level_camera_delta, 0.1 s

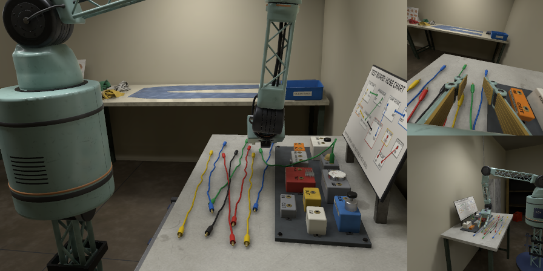R 205 450 1291, 9 49 87, 100 0 -10, 52. Base. Camera 501, -2 31 95, 100 5 0

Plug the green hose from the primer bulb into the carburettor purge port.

R501496515507505500500 B500500500
